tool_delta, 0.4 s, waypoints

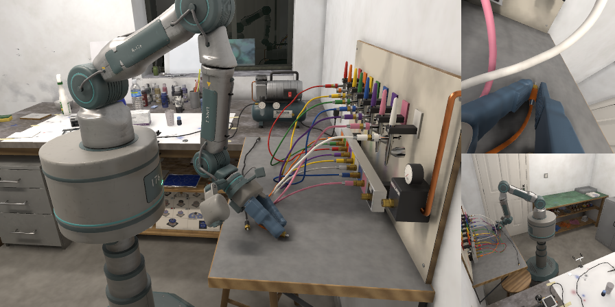R 97 493 692, 65 53 -54, -52 -21 -83, 12. Base. Camera 1363, -2 38 92, 100 4 0

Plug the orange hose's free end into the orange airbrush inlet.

R507521413468492512497 B500500500
